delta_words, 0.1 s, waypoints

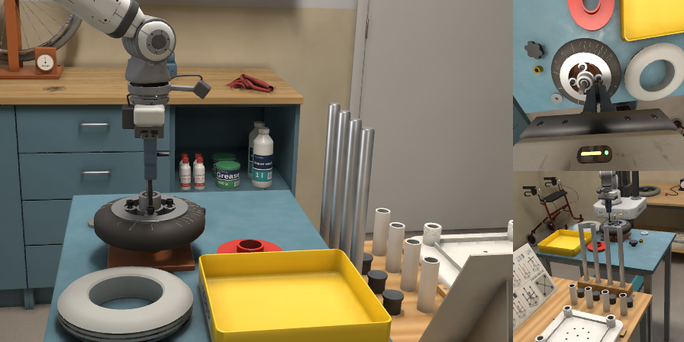R -167 362 1120, 0 100 1, 12 1 -99, 5. Base. Camera 534, 1 30 95, 100 -4 0

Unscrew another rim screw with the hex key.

R down 1 near 1 cw 18 close 5 B500500500
